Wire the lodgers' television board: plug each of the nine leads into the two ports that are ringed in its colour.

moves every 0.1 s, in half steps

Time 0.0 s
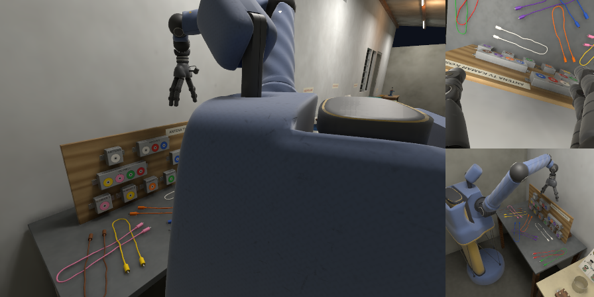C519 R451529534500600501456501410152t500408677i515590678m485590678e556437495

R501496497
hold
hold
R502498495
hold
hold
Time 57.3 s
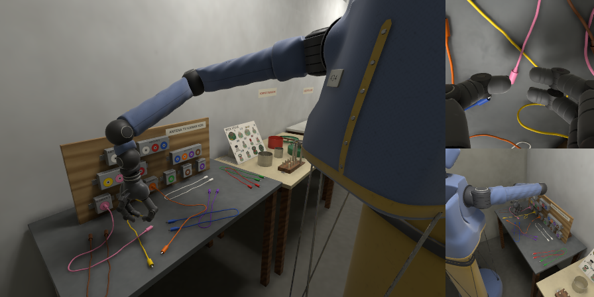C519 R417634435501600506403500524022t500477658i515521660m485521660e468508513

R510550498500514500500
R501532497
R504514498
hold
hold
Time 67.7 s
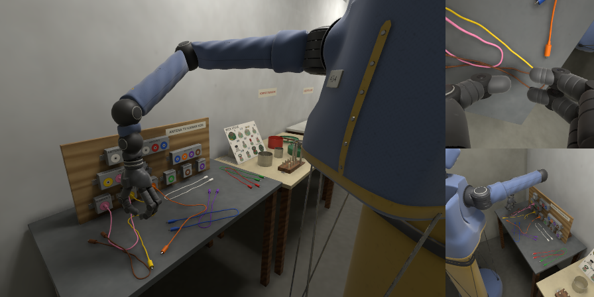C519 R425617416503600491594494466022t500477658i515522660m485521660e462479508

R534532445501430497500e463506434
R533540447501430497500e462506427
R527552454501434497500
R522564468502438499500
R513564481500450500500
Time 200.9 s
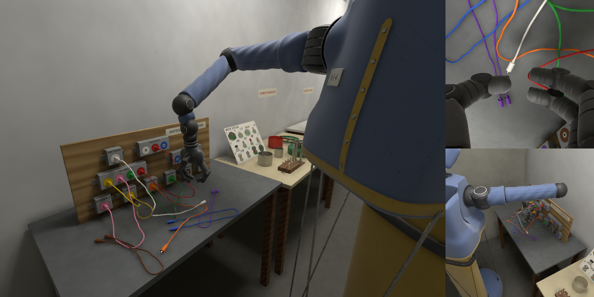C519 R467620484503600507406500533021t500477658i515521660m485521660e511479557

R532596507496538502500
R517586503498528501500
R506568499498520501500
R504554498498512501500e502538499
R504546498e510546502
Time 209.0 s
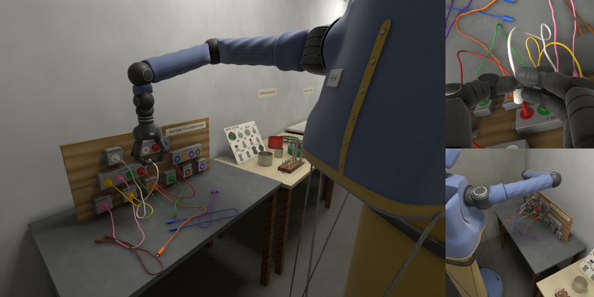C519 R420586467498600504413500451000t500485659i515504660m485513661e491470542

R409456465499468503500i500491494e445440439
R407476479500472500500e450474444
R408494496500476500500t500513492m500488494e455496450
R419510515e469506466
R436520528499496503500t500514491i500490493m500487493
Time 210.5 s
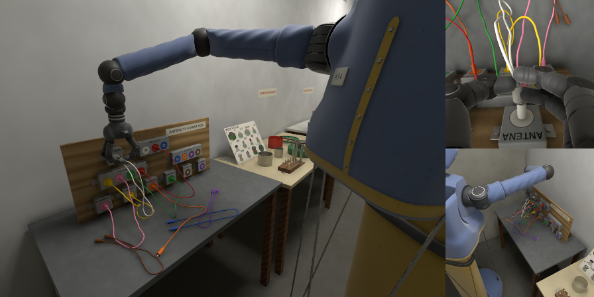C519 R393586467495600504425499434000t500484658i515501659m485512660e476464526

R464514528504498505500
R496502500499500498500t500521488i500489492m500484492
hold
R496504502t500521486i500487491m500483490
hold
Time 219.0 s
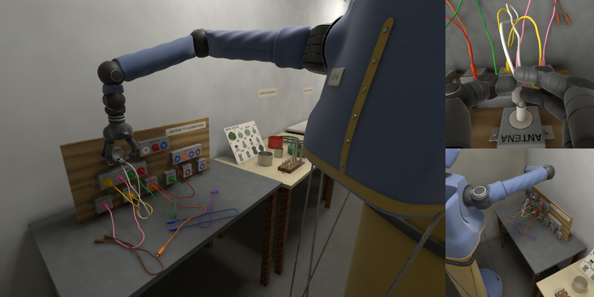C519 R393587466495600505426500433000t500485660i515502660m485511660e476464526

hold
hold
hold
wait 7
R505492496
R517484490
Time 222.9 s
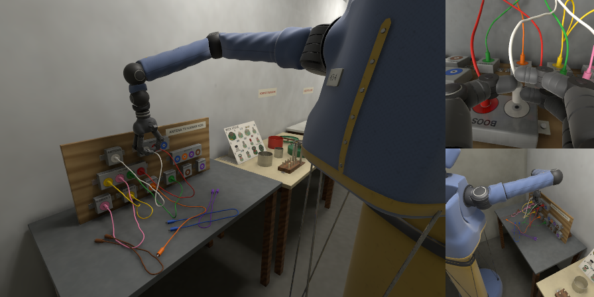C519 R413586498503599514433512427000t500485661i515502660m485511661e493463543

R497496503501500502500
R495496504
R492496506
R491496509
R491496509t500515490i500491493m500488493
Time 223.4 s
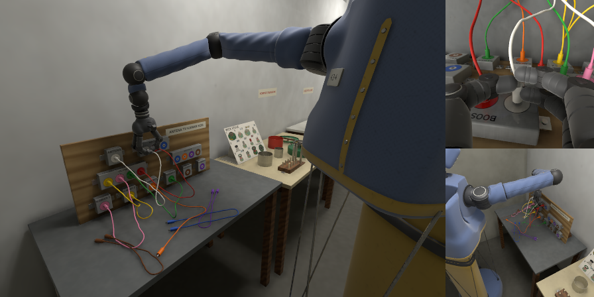C519 R411586500503599514433512427000t500485660i515502660m485511661e493464543

R489496510t500517488i500489492m500486492
R487498510t500519487i500487491m500484491
R489498510t500521485i500485490m500482489
R491496509t500523483i500484488m500481488
Rt500525481i500482487m500479487
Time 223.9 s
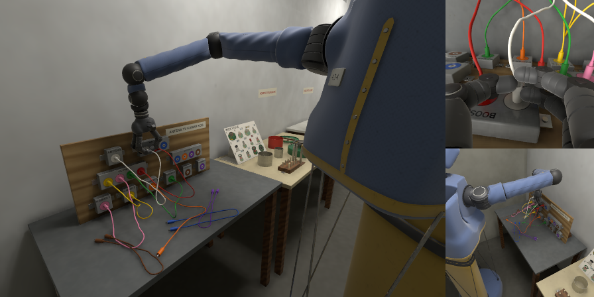C519 R410587500502599514433512427000t500485660i515502660m485511661e493464543

R495496504
R498496501
R500496500
Re496496495
hold
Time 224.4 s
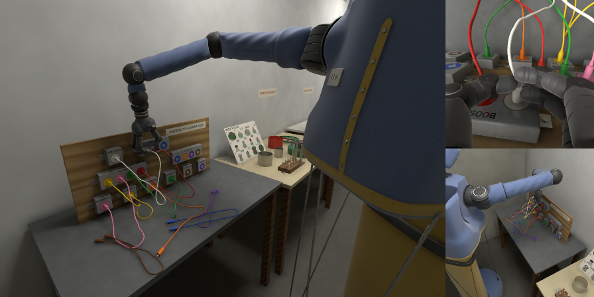C519 R410587500502599514433512427000t500485660i515502660m485511661e493463543

hold
Ri500483487
Rt500518487i500491492m500486491
Rt500504494i500507497m500499496
Rt500493498i500518500m500509499
Rt500491499i500519500m500510500
Rt500491500i500515501m500510501
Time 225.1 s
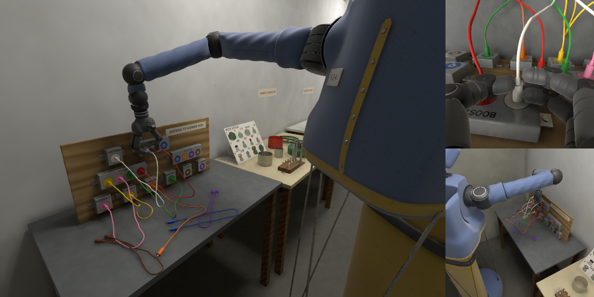C519 R410587501502599514433512427009t500482658i515512659m485515659e493463543

Rt500495500i500506500m500505500
Rt500499500i500501500m500501500
R506492495t500501500
R513476485
R522460472
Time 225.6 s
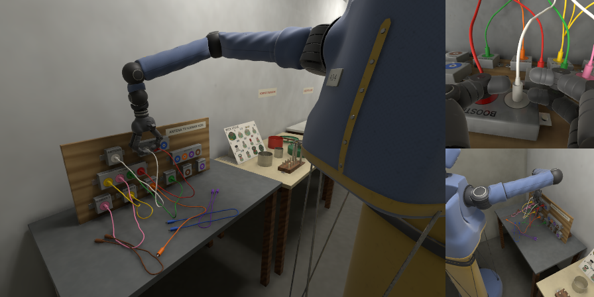C519 R411585500502599514433512427022t500477658i515522660m485522660e493462543

R545456444
R564464415e497482495
R557484390e472464469
R539504374497500499500e449470447
R525524367e440490442
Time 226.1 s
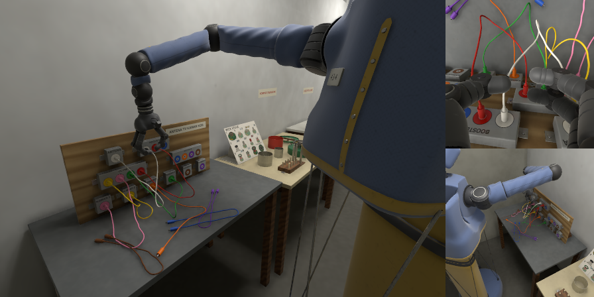C519 R422579476501599514433511427022t500477658i515522660m485521660e489455538

R524538370496500500500e436514437
R523544373496500502500e438522438
R525544374495500503500e438526434
R525546374495500503500e439530431
R523544373495498503500e441528426
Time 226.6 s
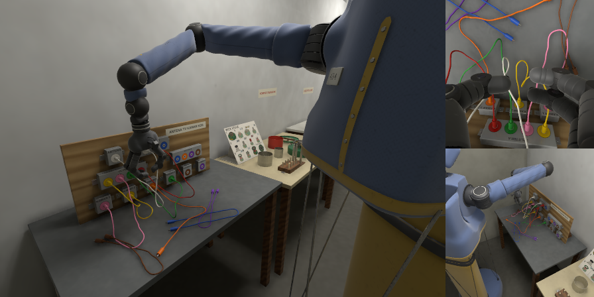C519 R428591442500599511433508427022t500477658i515522660m485522660e471459519

R521546384495498503500e448534431
R517542395495500503500
R518544397495500503500e458552438
R521554389495500503500e456560430
R522564386495498503500e457558421
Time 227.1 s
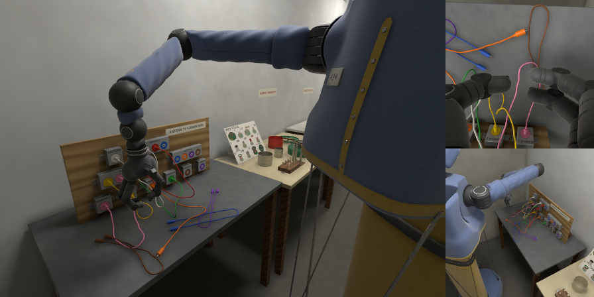C519 R432603415498600508433505426022t500477658i515522660m485521660e457470498

R519572390495498503500e460558413
R518588406
R514604430497500503500
R509608458495500504500e490582459
R506600484e498570481
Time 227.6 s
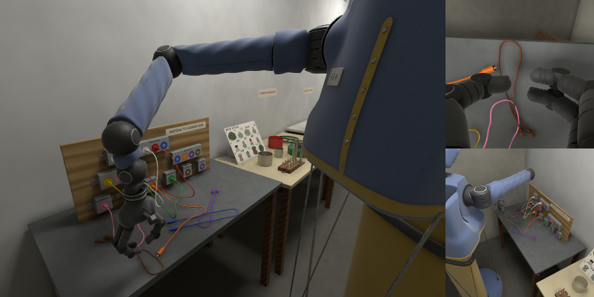C519 R435630390497600505433502425022t500477658i515522660m485522660e449489477

R504580498e502560490
R503560501e504546498
R502534499e503524501
R502512499e503510505
hold
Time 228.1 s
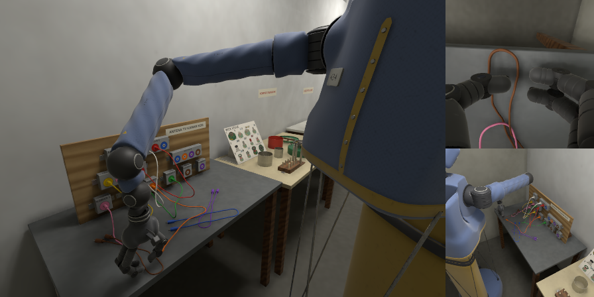C519 R436644389496600504433500425022t500477658i515522660m485522660e449498475

hold
hold
hold
hold
R502500499
hold
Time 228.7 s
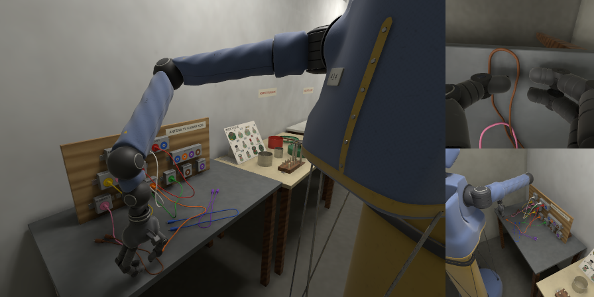C519 R435644390496600504433500425022t500477658i515522660m485522660e449498475

R502498499
hold
hold
R499510503500510500500
R499522507500520500500
R499528507500520500500
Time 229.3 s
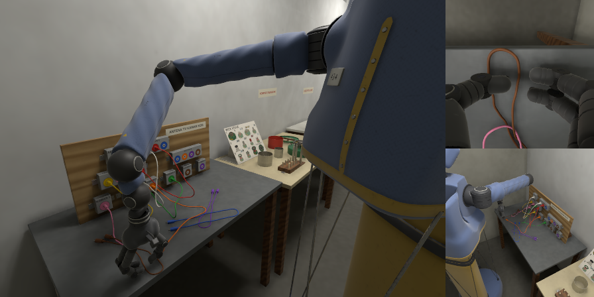C519 R435647391496600505428500430022t500477658i515522660m485522660e450501475

R496526506501514502500
R497522503
R500516500
hold
hold
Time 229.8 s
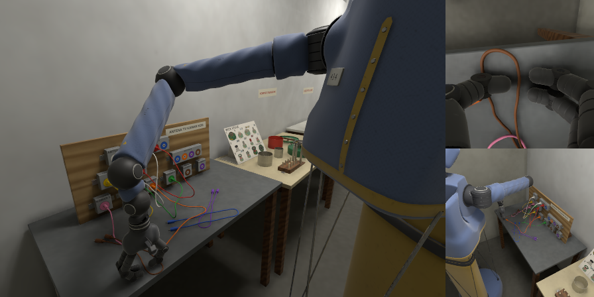C519 R434652392496600505424500435021t500477658i515521659m485521660e450505475

R502502499500500500500t500503500i500498501m500496500
Rt500504500i500497501m500495500
Rm500495500
R504502500t500503500i500497501m500495500
Rt500503500i500497501m500495500
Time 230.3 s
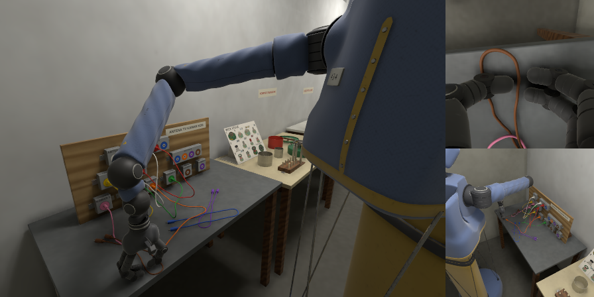C519 R434652392496600505424500435013t500481658i515518659m485516660e450505476

Rt500503501i500497502m500495500
Rt500503501i500497502m500495500
Rt500503500i500497501m500495500
Rt500504500i500496501m500495500
Rt500504500i500496501
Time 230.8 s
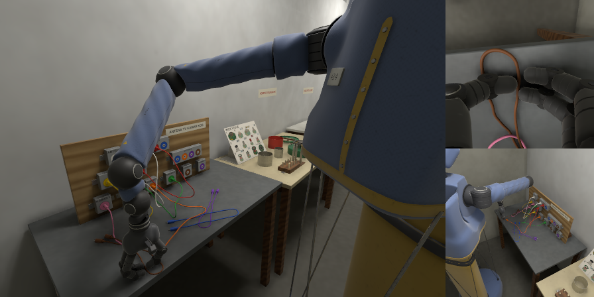C519 R434652392496600505424500435003t500486658i515514659m485509660e450505476

Rm500495500
Rt500504501i500497501m500495500
Ri500496501
Rt500504500
Rt500499500i500496501
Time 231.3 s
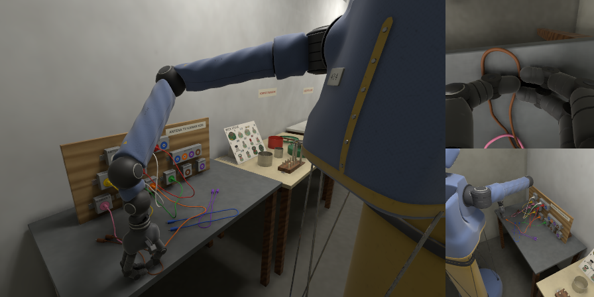C519 R434652392496600505424500435000t500489659i515510660m485506661e450505476

Ri500495501m500498499
hold
Ri500495500
Rt500503498i500499499m500497498
Rt500506497i500498498m500494497
R504500500t500508496i500496498m500493496
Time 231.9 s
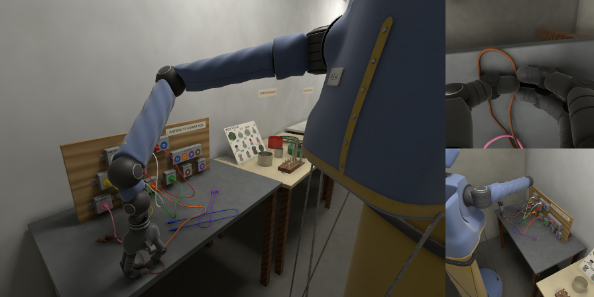C519 R434652392496600505424500435000t500488658i515506659m485505661e450505476

R508488498i500496498e498490501
R515472495500498500500e497480503
R529452487500488500500m500493496
R542442481500478500500i500496498
R553440477500470500500
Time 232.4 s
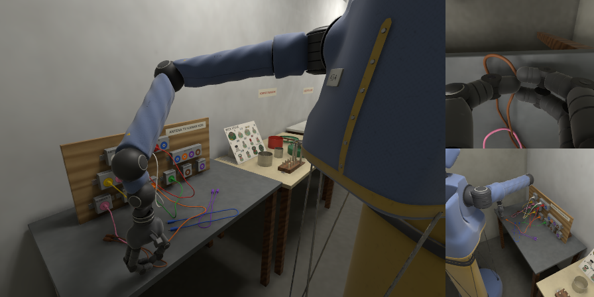C519 R438645390496600504428500431000t500489658i515505659m485505661e450499476

R560442477502464499500t500507496e493464490
R561444479502458499500e492458488
R557444485500456500500m500492496e496456495
R556442492499456498500
R555438499501456497500i500496498
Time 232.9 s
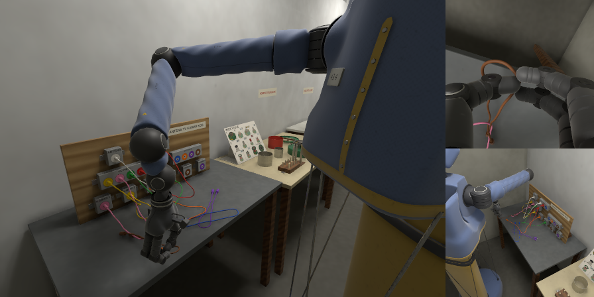C519 R455629385494600502461499408000t500489658i515505659m485505661e448488475

R551434505502456499500
R551434510502456499500
R550432512500460500500e507448521
R548430518499466498500e511444524
R547426520501476497500
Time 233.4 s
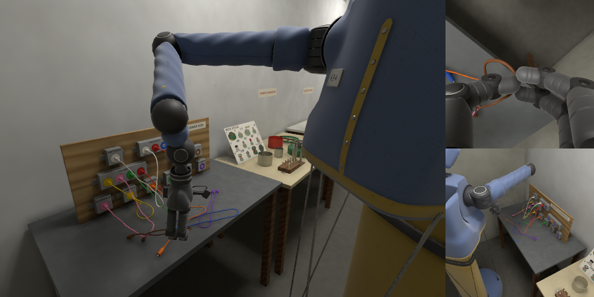C519 R467613388493600500496499400000t500489659i515505659m485504661e450473479

R546424523502484499500
R546424527
R544424533
R541424536501500497500e527444545
R535426537e532442549
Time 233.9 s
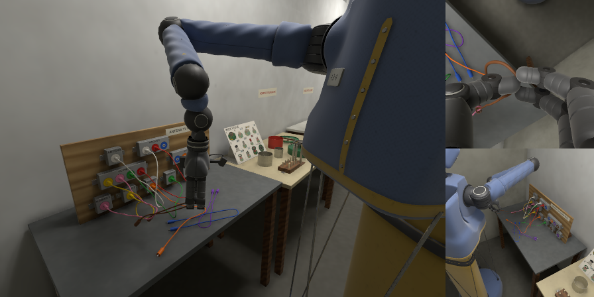C519 R479591397493600499506499400000t500489659i515505659m485504661e455459489

R529434535
R523446531
R517458523
R513470514
R507484506
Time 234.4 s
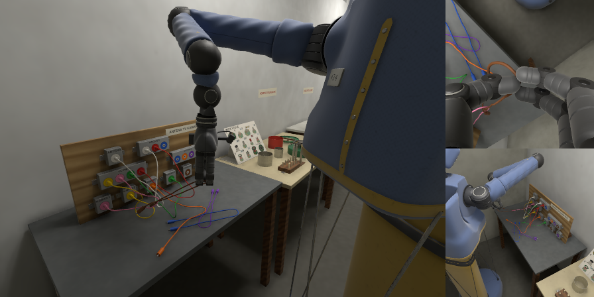C519 R484578405494600499506499400000t500489659i515505659m485504661e461449498

R504494500
hold
hold
hold
hold
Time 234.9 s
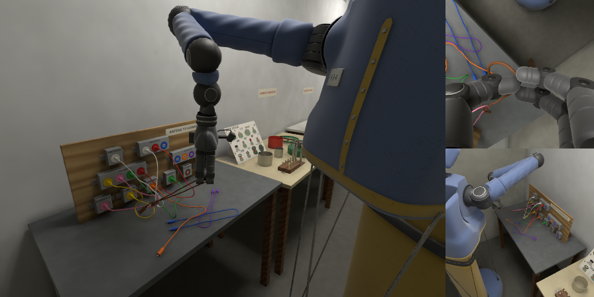C519 R485577405494600499506500400000t500489659i515505659m485504661e461449498

R505498497
hold
hold
hold
hold
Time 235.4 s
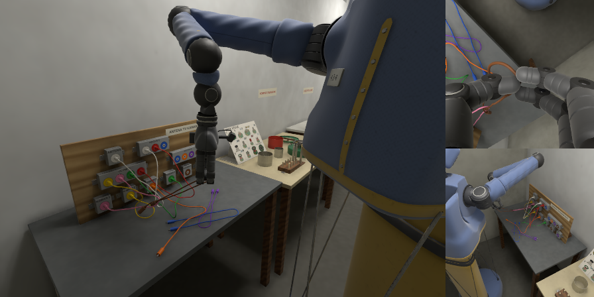C519 R485577405494600499506500400000t500489659i515505659m485504661e461449498

hold
hold
hold
R505494491
R509490485
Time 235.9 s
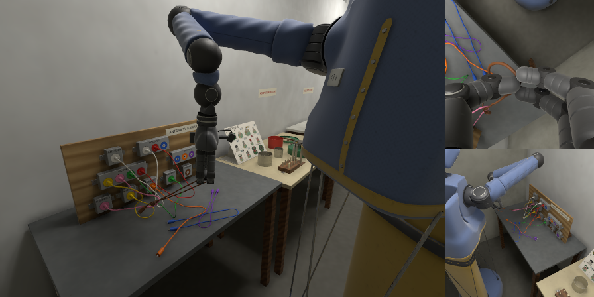C519 R485577405494600499506500400000t500489659i515505659m485504661e461448498

R511488477
R514486474
R511488477e495486480
R509490485
R507492490
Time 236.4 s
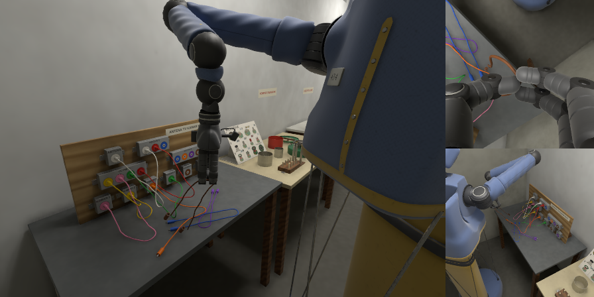C519 R487575400494600500506500400000t500489659i515505659m485504661e459445490

R506494493
R510496484e503456472
R514498478499498498500e512400435
R512496479e524364418
R505492491500500500500e540356420
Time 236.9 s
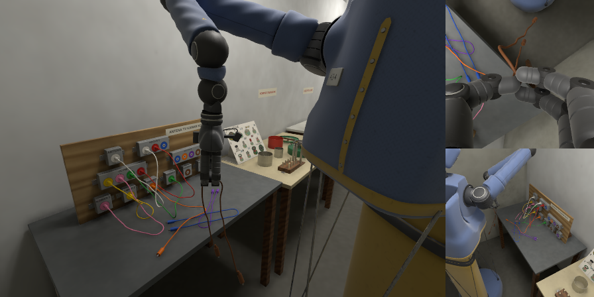C519 R489575396494600499507500400000t500489659i515505659m485504661e460426476

R500488500e554360416
R501488497e559374398
R504490494500502500500e560382382
R503490492e549414402
R503490488e529456449
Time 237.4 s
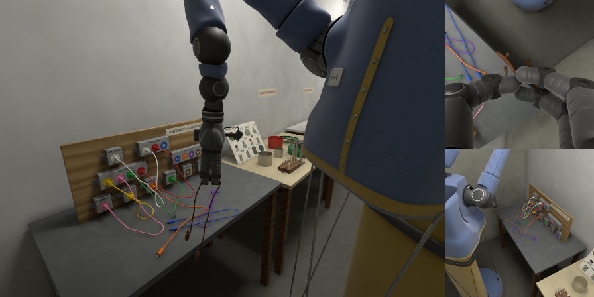C519 R489573395493600500506500400000t500489659i515505659m485504661e474393446

R505490487e515482480
R509490485e512486479
R510488480e514482469
R512488479e513484470
R509492482502500499500e510488478
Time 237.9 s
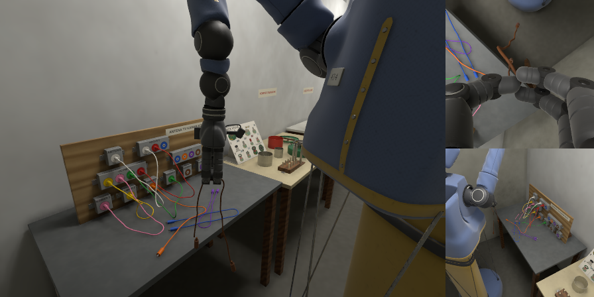C519 R491570391494600500506500400000t500489659i515505659m485504661e479387436

R507494490
hold
hold
hold
hold
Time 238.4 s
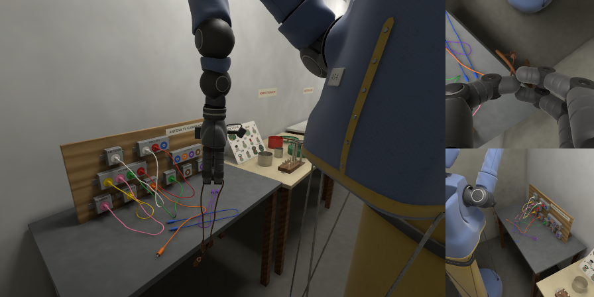C519 R491570390494600500506500400000t500489659i515505659m485504661e480386435

hold
hold
hold
hold
hold
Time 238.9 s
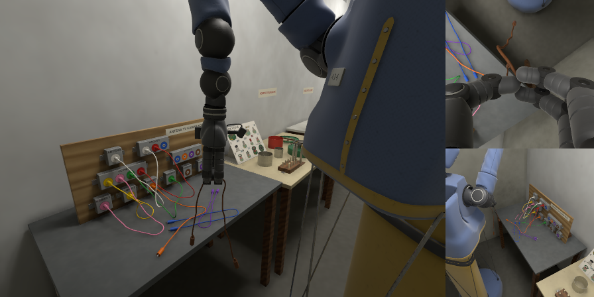C519 R491570390494600500506500400000t500489659i515505659m485504661e480386435

hold
hold
R503498497
hold
hold
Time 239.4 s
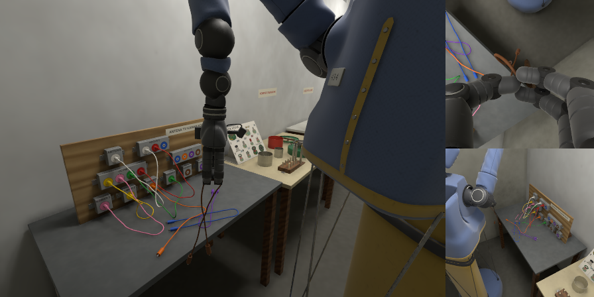C519 R491570390494600500506500400000t500489659i515505659m485504661e480386434

hold
hold
hold
hold
hold
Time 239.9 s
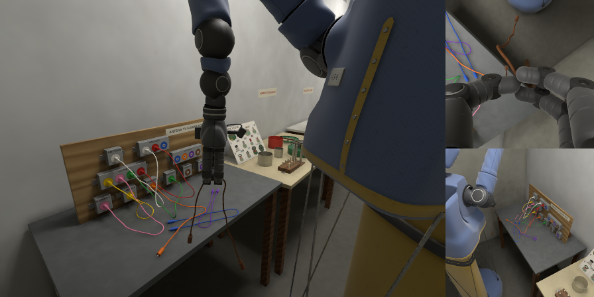C519 R491570390494600500506500400000t500489659i515505659m485504661e480386435

hold
hold
hold
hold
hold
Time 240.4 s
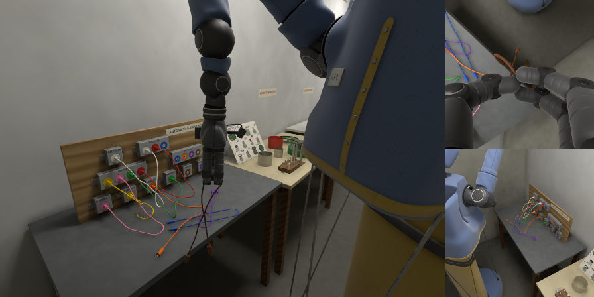C519 R491570390494600500506500400000t500489659i515505659m485504661e480386434

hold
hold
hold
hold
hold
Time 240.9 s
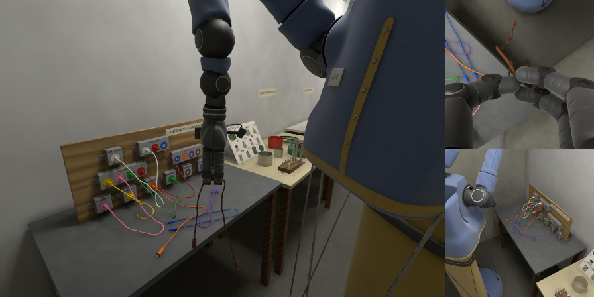C519 R491570390494600500506500400000t500489659i515505659m485504661e480386435

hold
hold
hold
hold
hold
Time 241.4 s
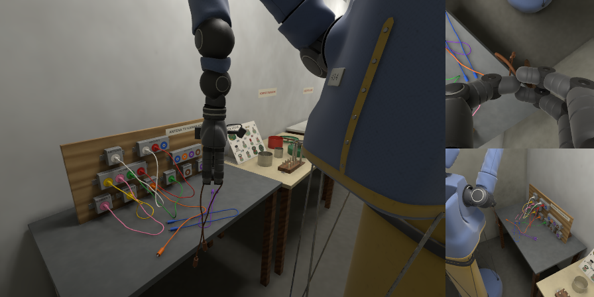C519 R491570390494600500506500400000t500489659i515505659m485504661e480386435

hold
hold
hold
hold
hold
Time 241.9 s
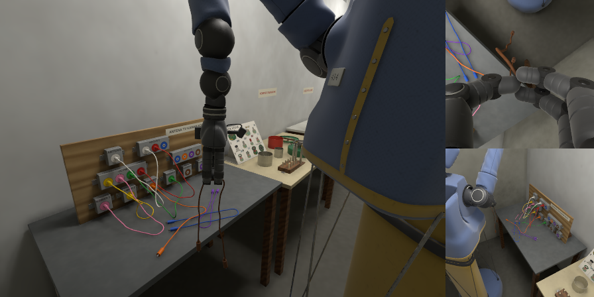C519 R491570390494600500506500400000t500489659i515505659m485504661e480386435

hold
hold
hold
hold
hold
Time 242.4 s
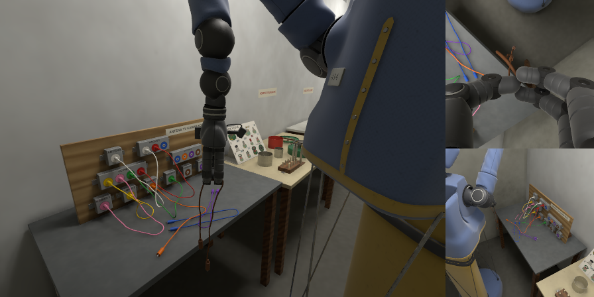C519 R491570390494600500506500400000t500489659i515505659m485504661e480386435

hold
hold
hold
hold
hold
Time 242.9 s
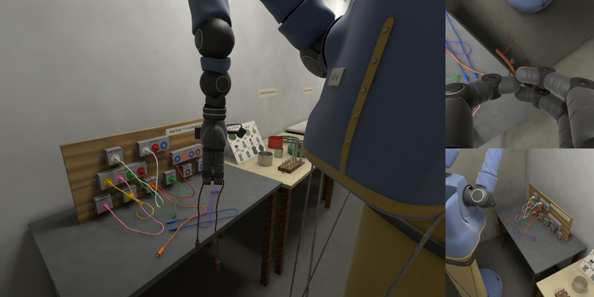C519 R491570390494600500506500400000t500489659i515505659m485504661e480386435

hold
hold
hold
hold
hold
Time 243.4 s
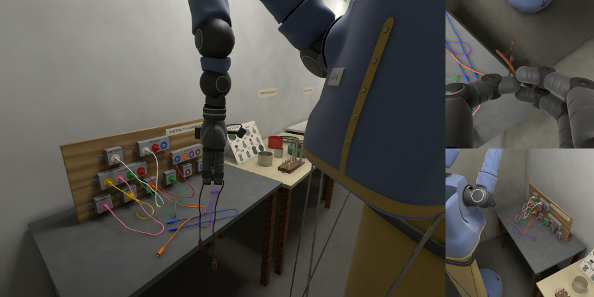C519 R491570390494600500506500400000t500489659i515505659m485504661e480386435

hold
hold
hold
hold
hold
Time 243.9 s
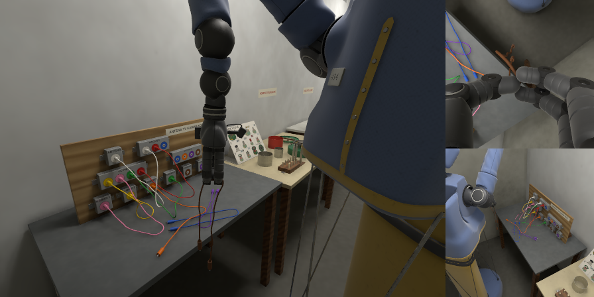C519 R491570390494600500506500400000t500489659i515505659m485504661e480386435

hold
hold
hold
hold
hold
